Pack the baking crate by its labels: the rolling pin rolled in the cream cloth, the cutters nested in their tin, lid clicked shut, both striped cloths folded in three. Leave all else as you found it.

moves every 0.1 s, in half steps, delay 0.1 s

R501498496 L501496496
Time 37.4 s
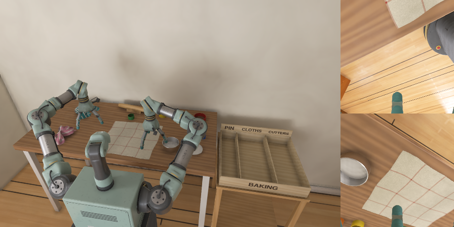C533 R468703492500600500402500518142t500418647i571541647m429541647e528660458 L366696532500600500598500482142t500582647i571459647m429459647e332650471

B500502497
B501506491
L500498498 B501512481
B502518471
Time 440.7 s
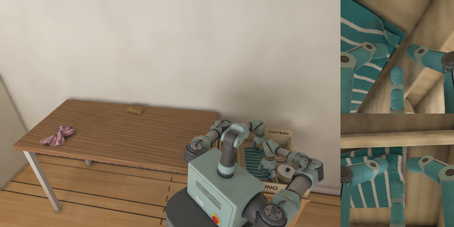C533 R650773488517598503431514429029t500477646i519511647m481511647e656693421 L662773549533594513557469576029t500522646i519489647m481489647e574711525

R479412495499496506500 L472410487494494507500
R479412495 L470412489496494507500
R479412495501496504500 L470412489494494507500
R479412495501496504500 L472412489496494507500
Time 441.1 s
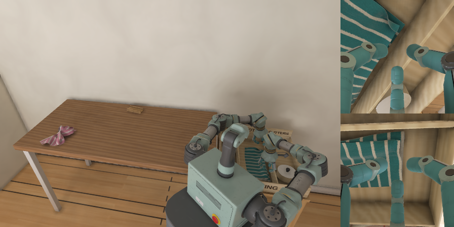C533 R647761487515599503432512428029t500477646i519511647m481511647e656683420 L658760547530595512555473579029t500522646i519489647m481489647e571702529

R479412495501496506500 L472412489494494507500
R479412495499496506500 L472412487496494507500
R481412495 L470412489494492507500
R479412495499496504500 L470412489496492507500
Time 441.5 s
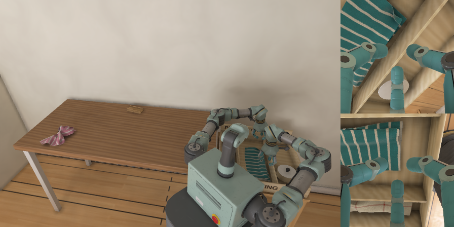C533 R643744487512599503433510426029t500477646i519511647m481511647e655674418 L653744546525596510553477582029t500522646i519489647m481489647e568693531

R479412495499496504500 L472412489494494507500
R479416495499496506500 L472414489496494507500
R482430496 L478428491496496507500
R486448497 L483448492497496505500
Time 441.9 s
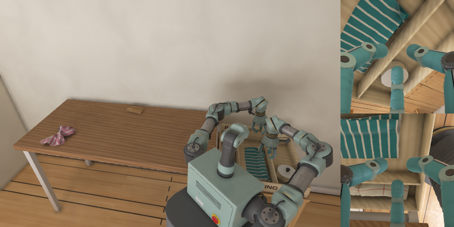C533 R640730487509600503435508425029t500477646i519511647m481511647e653665417 L648730544521597508550482585029t500522646i519489647m481489647e566683531

R493470496 L491470494
R497486497
hold
R499498498502498500500
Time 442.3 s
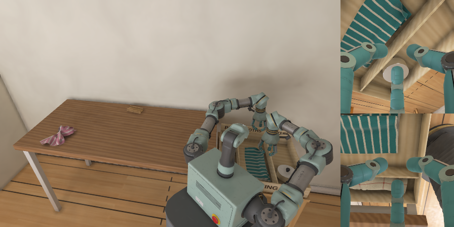C533 R639725487509600503435508424029t500477646i519511647m481511647e651661417 L647725544519598507549484585029t500522646i519489647m481489647e566678530

hold
R499498496
hold
hold
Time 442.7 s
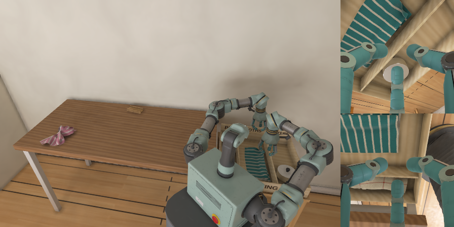C533 R638725487508600503436508424029t500477646i519511647m481511647e652661416 L647725544519598507549484585029t500522646i519489647m481489647e566678530

B496505501
B489512503
B480522506
B472531509
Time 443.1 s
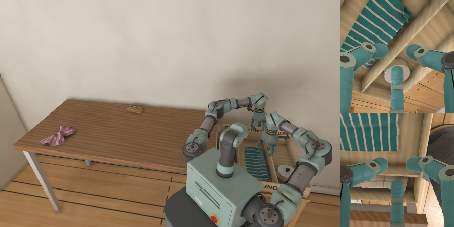C533 R637726487508600504436508424029t500477646i519511647m481511647e649661417 L645725544519598508549484585029t500522646i519489647m481489647e563678531

B465539511
B459545513
B455549514
B453552514
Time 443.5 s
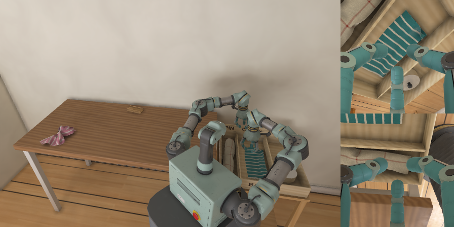C533 R614725494508600504438508422029t500477646i519511647m481511647e630661424 L621725551519598508547484587029t500522646i519489647m481489647e540678536

B452553514
B453552515
B455549514
B460545513
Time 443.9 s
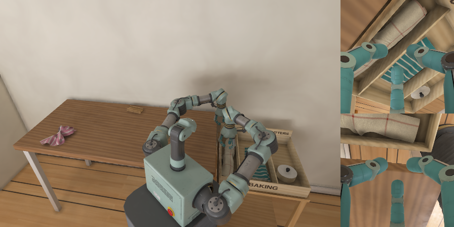C533 R579725504508600504442508419029t500477646i519511647m481511647e602661433 L583725561519598509543484589029t500522646i519489647m481489647e508678541

L503498495 B465539511
B472532509
B479523506
B488513504
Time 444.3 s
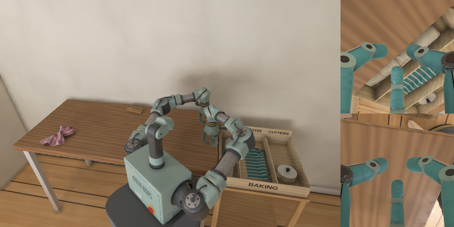C533 R557725509508600504444508418029t500477646i519511647m481511647e580661440 L559725567519598509540484590029t500522646i519489647m481489647e483678544

B495506502
B497506503
B495513507
B490521512
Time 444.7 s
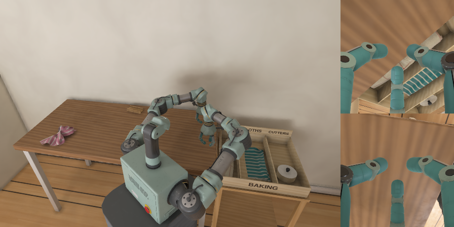C533 R554725510507600505445508417029t500477646i519511647m481511647e574661441 L555725568518598510540484590029t500522646i519489647m481489647e477678545

B486529516
B481537520
B478544524
B475550527
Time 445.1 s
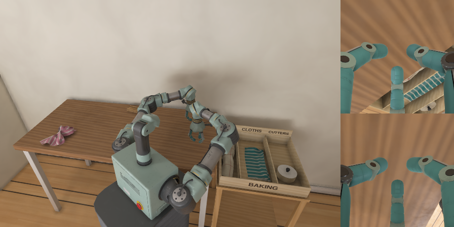C533 R538725517508600505448508415029t500477646i519511647m481511647e562661450 L538725575518598510536484592029t500522646i519489647m481489647e459678550

B473554530
B470559533
B468563536
B466566537
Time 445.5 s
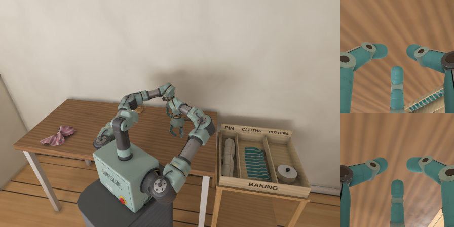C533 R503725533507600505456508410029t500477646i519511647m481511647e537661466 L497725590517598512527484595029t500522646i519489647m481489647e427678557

B465568538
B465569539
B465570539
B465569538
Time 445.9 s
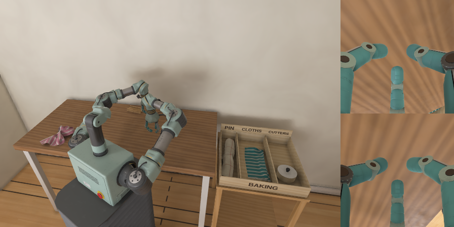C533 R462725546507600506466508406029t500477646i519511647m481511647e503661483 L449725603516598514517484597029t500522646i519489647m481489647e384678562

B466567537
B467564536
B469560534
B471556531
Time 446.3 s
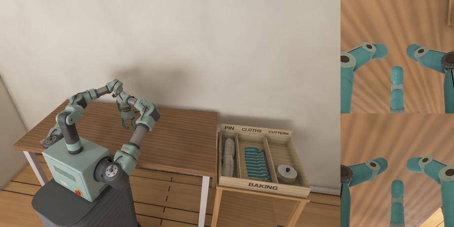C533 R421725555506600507476508403029t500477646i519511647m481511647e468661496 L403725610514598515507484598029t500522646i519489647m481489647e341678562

B475551528
B478546525
B481539522
B484532518
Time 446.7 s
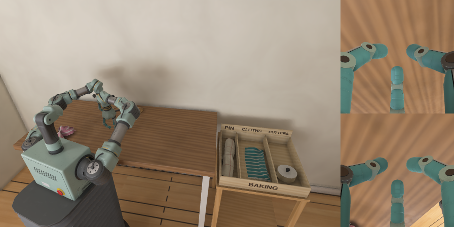C533 R389725559506600507483508402029t500477646i519511647m481511647e440661504 L367725612513598516499484599029t500522646i519489647m481489647e308678560

B488524514
B492516509
B496508504
hold
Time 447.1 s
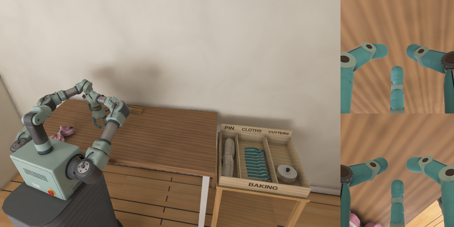C533 R376725559505600507486508401029t500477646i519511647m481511647e425661507 L352725612513598517496484599029t500522646i519489647m481489647e292678557

hold
hold
hold
hold
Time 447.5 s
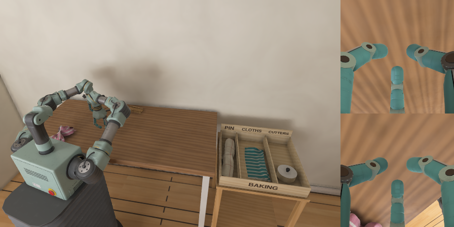C533 R376725559505600507486508401029t500477646i519511647m481511647e424661507 L352725612512598516496484599029t500522646i519489647m481489647e291678557

hold
hold
hold
L483496486500504502500t500506500i505497500m495497500
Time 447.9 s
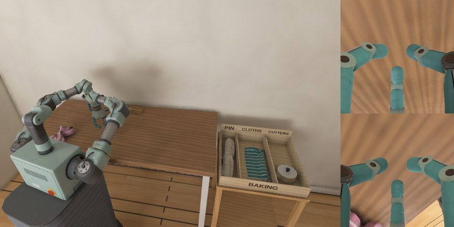C533 R375725559505600507486508401029t500477646i519511647m481511647e424661507 L351725612512598517496484599029t500522646i519489647m481489647e290678557

L461494472500508502500t500508500i507496500m493496500
L432492457497512503500
L417492450495514505500
L408492444494516507500
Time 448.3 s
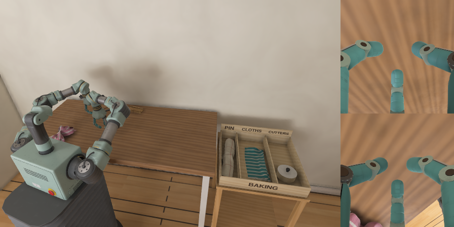C533 R375725559505600507486508401029t500477646i519511647m481511647e424661507 L344725608512598515501484599043t500530647i526485647m475485647e284678557

L409492442494518507500
L409492442494518507500
L409492442495518505500
L409492442494518507500
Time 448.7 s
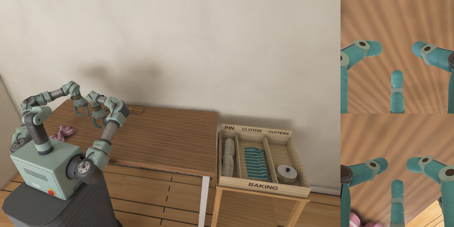C533 R375725559505600507486508401029t500477646i519511647m481511647e424661507 L329724598510599511511487599045t500530646i526485647m474485647e268677552

L409492442494518507500
L409492442494518507500
L409492442494516507500
L407492441494518507500
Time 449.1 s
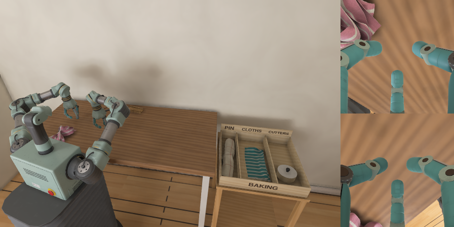C533 R375725559505600507486508401029t500477646i519511647m481511647e424661507 L313723588507599508522491597045t500530646i526485647m474485647e253677546

L408492444494518507500
L407492441494518507500
L409492442495516505500
L409492442495516505500
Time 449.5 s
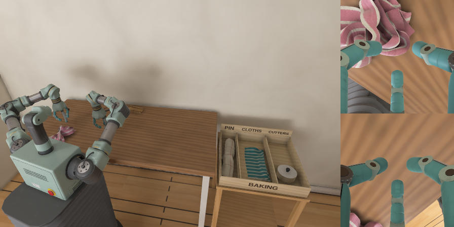C533 R375725559505600507486508401029t500477646i519511647m481511647e424661507 L297722579504600504532495594045t500530646i526485647m474485647e240677537

L409494442494518507500
L411498442494518507500
L413506443496518507500
L417520442497516503500
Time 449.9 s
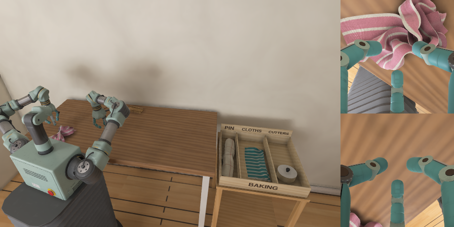C533 R375725559505600507486508401029t500477646i519511647m481511647e424661507 L281722569501600501542498591045t500530646i526485647m474485647e229680527

L421534442499514504500
L425546441500514502500
L429550442500514502500
L444542452
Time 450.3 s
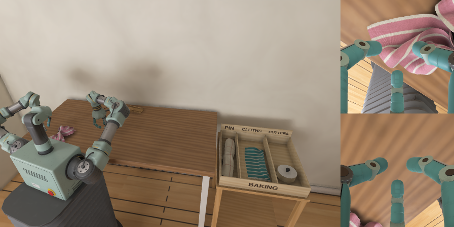C533 R375725559505600507486508401029t500477646i519511647m481511647e424661507 L268728559500600501550499587045t500530646i526485647m474485647e219687515

L457530463500508500500
L478514480
L490504489
hold
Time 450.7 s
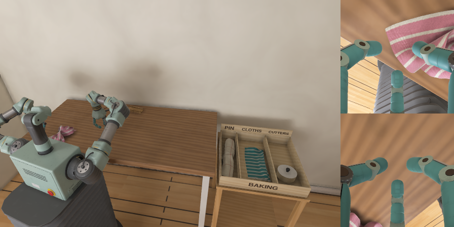C533 R375725559505600507486508401029t500477646i519511647m481511647e424661507 L261734554500600501554499584045t500530646i526485647m474485647e214695505

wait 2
L500508498
L500518498
L499534498
L499542498
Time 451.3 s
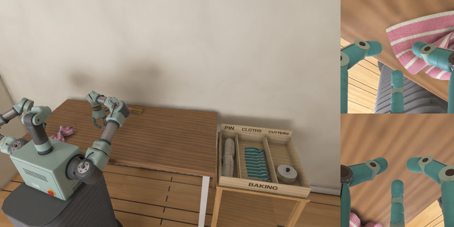C533 R375725559505600507486508401029t500477646i519511647m481511647e424661507 L260735554500600500554500584045t500530646i526485647m474485647e214695505

L499548498
L499548498500500500500
L499548498
L499546498
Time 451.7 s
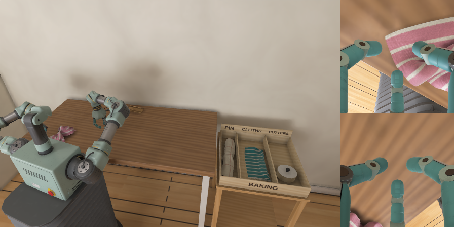C533 R375725559505600507486508401029t500477646i519511647m481511647e424661507 L260743554500600500554500584045t500530646i526485647m474485647e213697503

L499538498
L499526498
L500514498
hold
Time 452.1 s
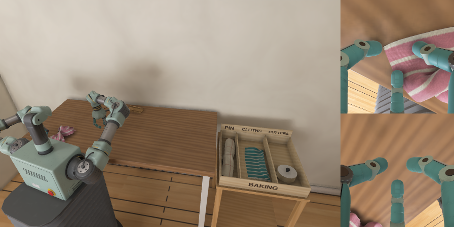C533 R375725559505600507486508401029t500477646i519511647m481511647e424661507 L260750554500600500554500584045t500530646i526485647m474485647e213698502

L500500498
hold
hold
L500500498t500496500i496503499m503502500
L502500499i495503500
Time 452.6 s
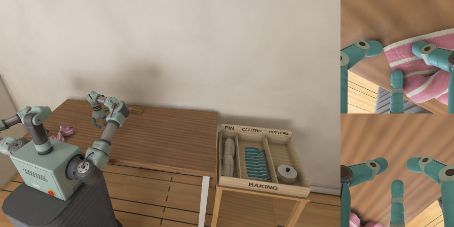C533 R375725559505600507486508401029t500477646i519511647m481511647e424661507 L260751554500600500554500584044t500530646i526485647m474485646e213698502

L503500497t500495500m504502500
L505500497t500496500i496502500m503502500
Lt500496501i495503500m503502501
L505500497t500496501m503502501
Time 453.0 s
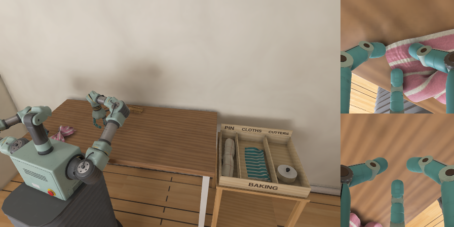C533 R375725559505600507486508401029t500477646i519511647m481511647e424661507 L260751554500600500554500584034t500525646i522488647m478487646e213698502

Lt500495500i495503500m503503501
L505500497t500494500i495503500m504503500
Lt500494500i495503500m504503500
Lt500495500i495503500m504503500
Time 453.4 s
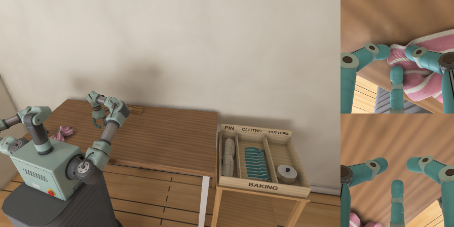C533 R375725559505600507486508401029t500477646i519511647m481511647e424661507 L261751554500600500554499584025t500520647i517490647m481488647e213697502

L503500497t500495500i495503500m504503500
L505500497t500495500i495503500m504503500
Lt500494500i494503499m504503500
L505502497t500494499i493504499m504503500
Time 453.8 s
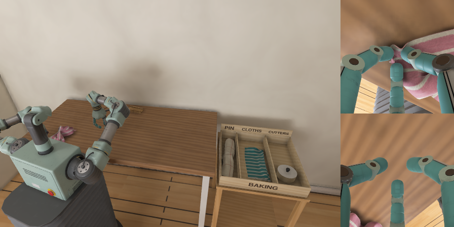C533 R375725559505600507486508401029t500477646i519511647m481511647e424661507 L261751554500600500554499584014t500514647i512493648m486491647e213697503

Li497502498m504503500
L505504495t500499499m505503500
R500498498 Lm506503499
L505502497m506503499
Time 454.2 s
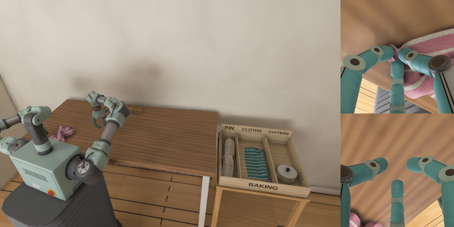C533 R375725559505600507486508401029t500477646i519511647m481511647e424661507 L262751554500600501554500584009t500510647i512493648m489494647e213697503

L505502497i497502499m505503500
Lm505503500
L505502497m506503500
Lt500497499i494503497m503501498
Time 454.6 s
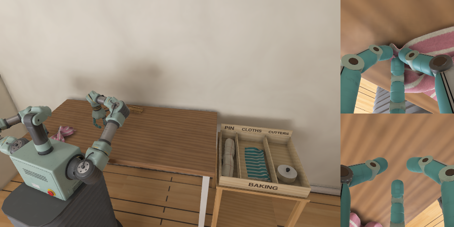C533 R375725559505600507486508401029t500477646i519511647m481511647e424661507 L262751554500600500554500584006t500511647i513493648m494497647e213697504

Lt500494497i489505495m507503495
L500502498t500491496i486508493m510505493
Lt500491496
hold
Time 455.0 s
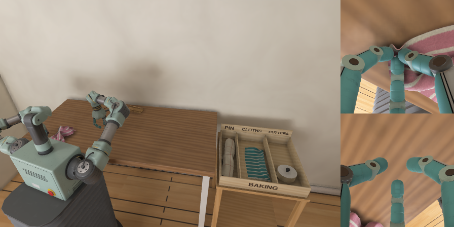C533 R375725559505600507486508401029t500477646i519511647m481511647e424661507 L263751554500600500554500584002t500510647i512493647m497498646e213697504

hold
Lt500488494i483510490m514508490
Lt500485491i479513486m518510486
hold
L501498496
L505490497t500485492
L509478498
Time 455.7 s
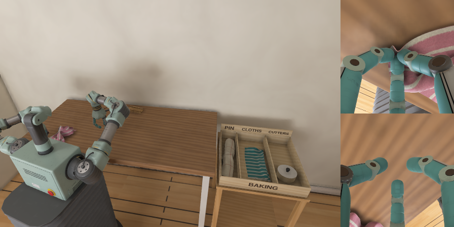C533 R375725559505600507486508401029t500477646i519511647m481511647e424661507 L263751554500600500554500584000t500509646i510493647m497499646e213697504

L512464501
L514452501
L516446502
L516444502
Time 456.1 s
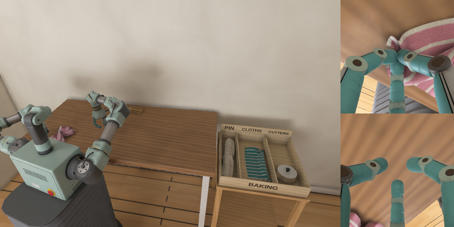C533 R375725559505600507486508401029t500477646i519511647m481511647e424661507 L264747554500600500554500584000t500508646i507496645m497498646e214696505

L518446502
L516448502i484509489
L514456501
L510466500
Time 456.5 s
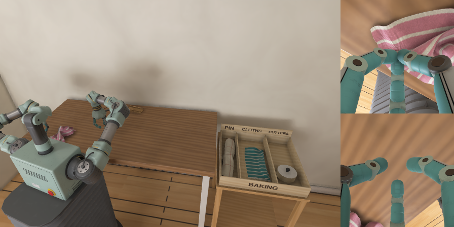C533 R375725559505600507486508401029t500477646i519511647m481511647e424661507 L267738555500600500554500584000t500508646i507496645m497499646e216693509

Lt500489493i487508491m515508489
Lt500496497i496503497m507503496
Lt500499499i500501499m503500498
L501496496
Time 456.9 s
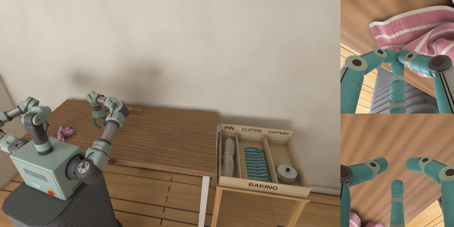C533 R375725559505600507486508401029t500477646i519511647m481511647e424661507 L268734555500600500554500584000t500509646i507496645m497499646e216691510

Lt500498499
Lt500506500i505497501m490494501
L500498500500506500500t500515500i512493501m483490501
L498500501500512500500t500522501i518489501m477487501
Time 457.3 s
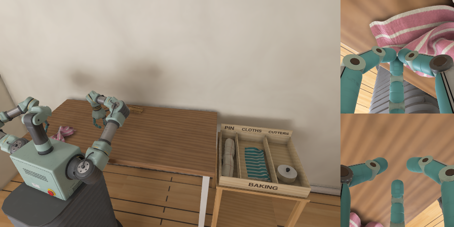C533 R375725559505600507486508401029t500477646i519511647m481511647e424661507 L268734555500600500554500584003t500511646i510495646m495496646e216691510

L495504503500520500500t500520500i518489500m480489500
L495506503500524500500t500512500i512493500m487493500
L493506503500526500500
L493506503500528500500t500501500i502499500
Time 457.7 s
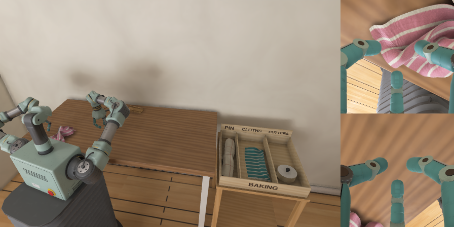C533 R375725559505600507486508401029t500477646i519511647m481511647e424661507 L267735556500600500561500579051t500535646i529484646m472483647e216692510

L493506503500528500500
L493506504500528500500t500499500i499500500m500501500
L493506504500526500500
L493506504502528500500
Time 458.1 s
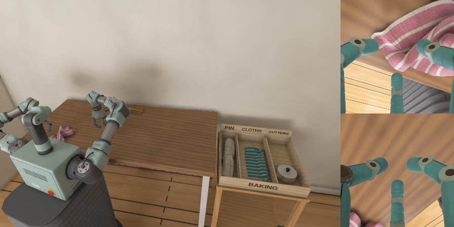C533 R375725559505600507486508401029t500477646i519511647m481511647e424661507 L266736557500600500572500569055t500536646i531483646m469482647e216692510

L495506503502528500500
L495506503502528500500
L495504503500528500500
L493506504500528500500
